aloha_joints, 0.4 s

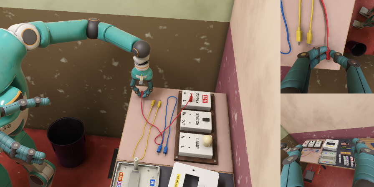R joints 71 73 1 124 79 -75 131, 500 -187 452, 78 53 -34, 50 -85 -17, 126, tips 0 -75 146, 12 74 147, -12 74 147. L joints 43 72 -19 95 75 -96 42, 470 428 30, 2 -1 -100, -95 -32 -1, 5, tips 0 13 145, 12 -8 146, -12 -9 147. Torso joints 446. Base. Camera 905 -522 998, -31 66 -68, 91 42 0
[0.754, 1.259, -0.334, 1.665, 1.313, -1.674, 0.741, 0.04, 0.000, 0.013, 0.145, 0.012, -0.008, 0.146, -0.012, -0.009, 0.147, 1.235, 1.265, 0.018, 2.170, 1.381, -1.308, 2.281, 1.00, 0.000, -0.075, 0.146, 0.012, 0.074, 0.147, -0.012, 0.074, 0.147, 0.446, 0.000, 0.000, 0.000]

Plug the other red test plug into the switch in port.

[0.640, 1.293, -0.167, 1.733, 1.358, -1.520, 0.841, 0.00, 0.000, 0.000, 0.139, 0.012, 0.001, 0.142, -0.012, 0.001, 0.143, 1.233, 1.265, 0.018, 2.170, 1.381, -1.307, 2.280, 1.00, 0.000, -0.075, 0.146, 0.012, 0.074, 0.147, -0.012, 0.074, 0.147, 0.446, 0.000, 0.000, 0.000]
